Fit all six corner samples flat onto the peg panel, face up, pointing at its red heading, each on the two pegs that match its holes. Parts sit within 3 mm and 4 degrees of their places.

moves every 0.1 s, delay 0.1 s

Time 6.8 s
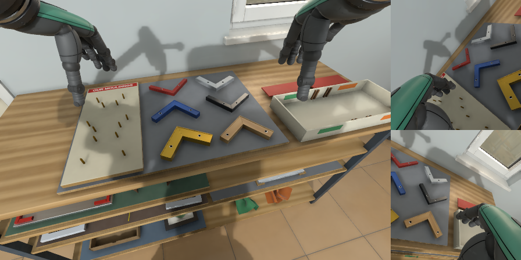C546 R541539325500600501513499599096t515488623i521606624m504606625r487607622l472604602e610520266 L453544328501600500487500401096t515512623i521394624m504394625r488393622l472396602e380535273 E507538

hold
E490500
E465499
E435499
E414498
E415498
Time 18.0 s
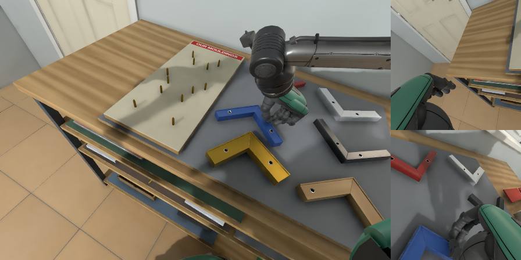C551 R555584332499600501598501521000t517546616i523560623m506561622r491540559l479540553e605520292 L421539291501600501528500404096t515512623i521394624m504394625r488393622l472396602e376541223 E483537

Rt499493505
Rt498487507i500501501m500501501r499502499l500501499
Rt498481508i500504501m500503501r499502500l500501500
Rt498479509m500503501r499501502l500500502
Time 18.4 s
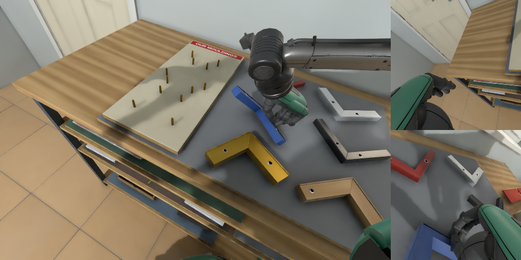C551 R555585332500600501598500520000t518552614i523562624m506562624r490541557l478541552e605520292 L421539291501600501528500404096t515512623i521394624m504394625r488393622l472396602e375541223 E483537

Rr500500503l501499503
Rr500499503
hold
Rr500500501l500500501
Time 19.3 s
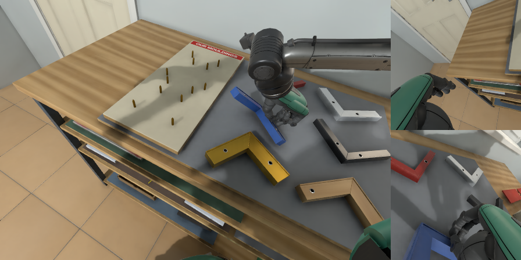C551 R555584332500600502598499520002t517548617i523565624m506565624r490541561l478540555e605520292 L421539291501600500528500404096t515512623i521394624m504394625r488393622l472396602e375541223 E483537

hold
Rt500490504i500499500
R502507500t500495502m500499499r500500499
R501501501500500500500t500496502i500498500m500498499l501500499
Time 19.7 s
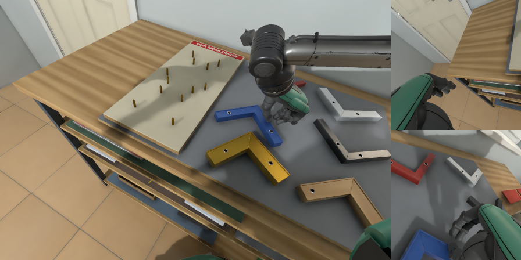C551 R555583333500600502598499520009t516541620i523565624m506565624r490541561l478540555e605520292 L421539291501600501528500404096t515512623i521394624m504394625r488393622l472396602e375541223 E483537

Rt500497502i500498500r500501498
Rt500500501i500496499m500497499l500501498
Rt501503500i500496499m500496499
Rt501504499i500496499m500496499r500500499
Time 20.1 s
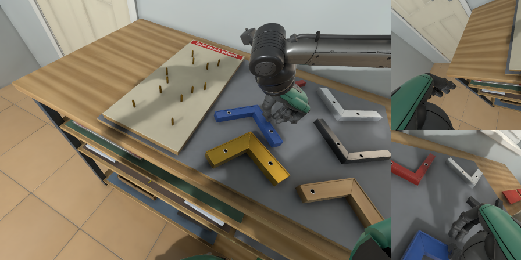C551 R555583332500600502598499520008t515539621i523562624m506563623r490542559l479540554e605520292 L421539291501600500528500404096t515512623i521394624m504394625r488393622l472396602e375541222 E483537

R500500500t501505499i500497500m500496500r500500498l500500499
Rt501505499i500497500m500497500
Rt501506498i499496499m500496499r500501498l500500499
Rt501506498i499495499m500496499l500501499
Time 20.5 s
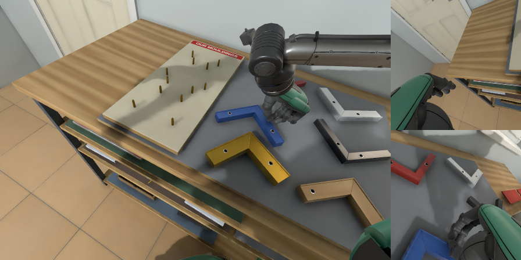C551 R555583332500600502598499520000t516544620i523557623m506558623r490542558l478541553e605519292 L421539291501600500528500404096t515512623i521394624m504394625r488393622l472396602e375541222 E483537

hold
Rt500496502i500502501m500503501r500499502l501500501
Rt499483504i501512501m500513502r500500504l501498505
Rt499475505i501517502m500518503r500498508l501497505
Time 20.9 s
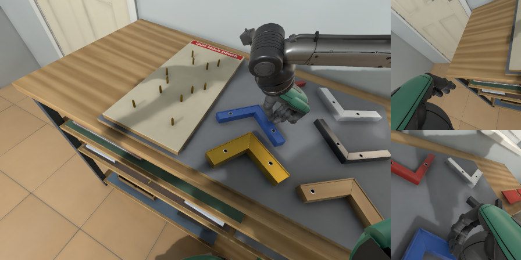C551 R555583332500600502598499520000t516544620i523557624m506557623r490542558l478541552e605520292 L421539291501600500528500404096t515512623i521394624m504394625r488393622l472396602e375541222 E483537

Rt499476503l500498505
Rt499480502l500499504
R500502500t499484501r500500502l500500502
Rt500497501
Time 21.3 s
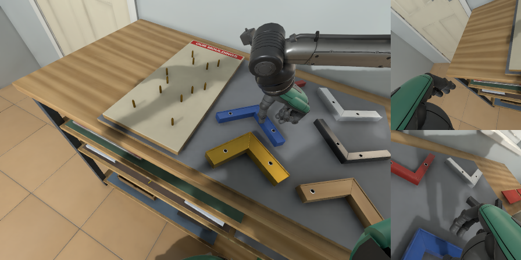C551 R555583332500600502598499520040t515518624i524573626m506573625r490540565l478539559e605519292 L421539291501600500528500404096t515512623i521394624m504394625r488393622l472396602e375541222 E483537

Rt500502500i500502500m500502500
R502499498498500500500
R502500497497500501500
R502500498t500501500
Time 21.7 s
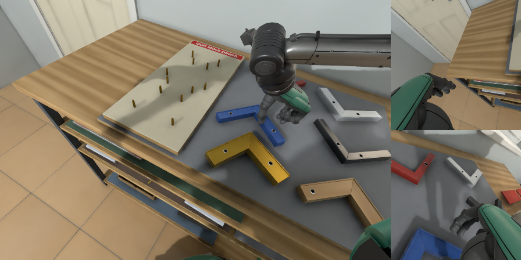C551 R555583332500600500598500520042t515518624i524575626m506575625r490541566l478539559e605520292 L421539291501600500528500404096t515512623i521394624m504394625r488393622l472396602e375541222 E483537

R501500500499500500500
hold
hold
R495500496500494500500
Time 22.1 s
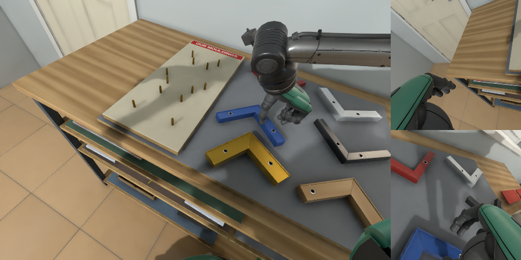C551 R556583332500600499598500520041t515519624i524575626m506575625r490541566l478539559e605520291 L421539291501600500528500404096t515512623i521394624m504394625r488393622l472396602e375541222 E483537

R492500493500490500500i500499500
R493503494500492500500t500505499i500497499m500498499
R497506497t500502500i500497500m500498500
R500509499t500502500i500499500m500499500
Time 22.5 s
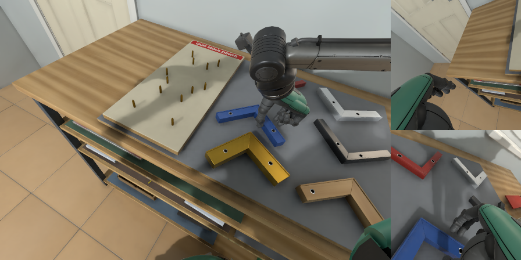C551 R553584330500600499595500530038t515521624i524573625m506574625r490541566l478539559e605520291 L421539291501600500528500404096t515512623i521394624m504394625r488393622l472396602e375541222 E483537

R500508500t500508499i500496499m500496499r500500499l501501499
R500505500t500499500i500499500m500499500r500500501l501500500
Rt500506499i500496500m500497500r500500499
Rt500498501i500500501m500500501r500500501l500500501
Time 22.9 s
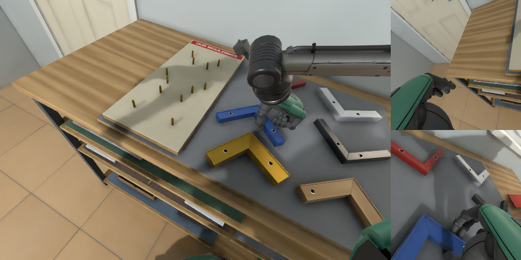C551 R553586330500600499595500530032t515524624i524570625m506572625r490541566l479539559e605521292 L421539291501600500528500404096t515512623i521394624m504394625r488393622l472396602e375541222 E483537

Rt500503500i500499500m500499500r499500500
Rt501509498i500496499m500495499r500500498l500501498
Rt500503500i500495500m500495500r500499500l500500501
Rt500502501r500500501l500500501
Rt499496501i500501500m500501500
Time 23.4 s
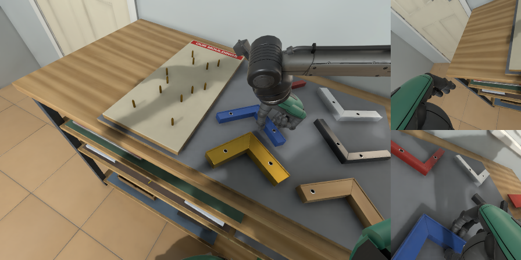C551 R553586330500600499595500530022t516530623i524567625m506567625r490540565l479539559e605521292 L421539291501600500528500404096t515512623i521394624m504394625r488393622l472396602e375541222 E483537

Rt500506498i500499499m500498499r500500499l500500499
Rt501515496i499492498m500493498r500500497l501500497
Rt502520494i499490497m500490497
Rt502517495i499490498r500500497l501500497
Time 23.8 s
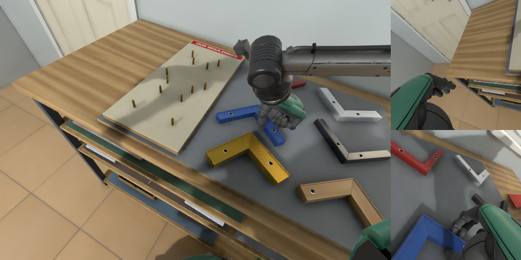C551 R553586330500600499595500530020t515530623i524565625m506566625r490540565l479539559e605521292 L421539291501600500528500404096t515512623i521394624m504394625r488393622l472396602e375541222 E483537

Rr500500497
Rl500500498
Rr500500497l500500498
Rt502518494l500501498
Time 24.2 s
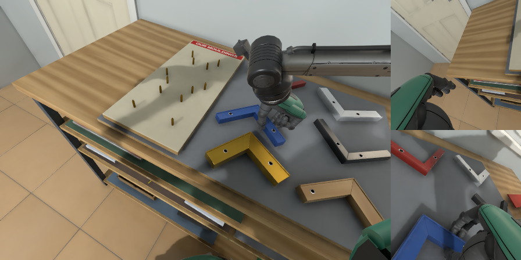C551 R553586330500600499595500530019t515531624i524564625m507565625r490540561l479539555e605521292 L421539291501600500528500404096t515512623i521394624m504394625r488393622l472396602e375541222 E483537

R500499500
R500494500r500501498l500501498
R500488500
R499481500
R496476500t502517495r500501498l500501498
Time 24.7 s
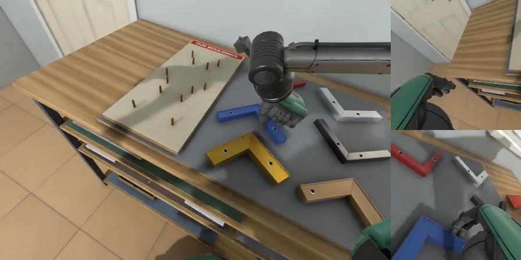C551 R553584330500600499595500530019t515531624i524564625m507565625r490541558l478541553e605520291 L421539291501600500528500404096t515512623i521394624m504394625r488393622l472396602e375541222 E483537

R487475500e492487505
R477476500e482481512
R464480499r499502499e469472518
R454485499500501500500e457463520
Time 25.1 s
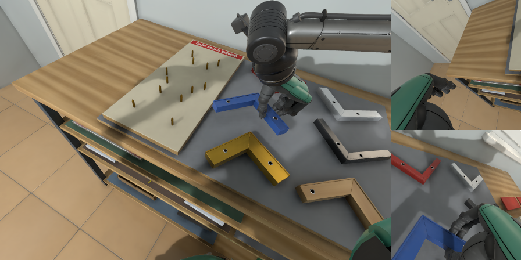C551 R548574330500600499595500530019t515531624i524564625m507565625r490541556l478542551e602515293 L421539291500600500528500404096t515512623i521394624m504394625r488393622l472396602e375541222 E483537

R449492499e448460518
R448496499501501501500e447471516
R448499499e449482514
R449500499500501501500e447484510
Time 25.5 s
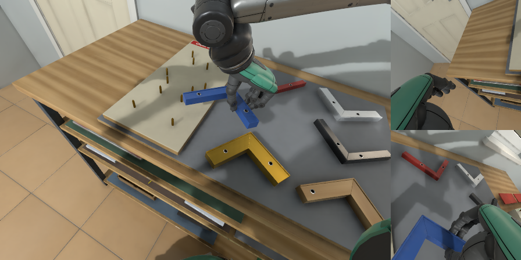C551 R528570330500600500596500529019t515531624i524564625m507565625r490543556l478542551e581501301 L421539291500600500528500404096t515512623i521394624m504394625r488393622l472396602e375541222 E483537

R449500500500501501500e447488507
R449500499e447490503
R450503499500501502500e450495501
R454504499e455502501
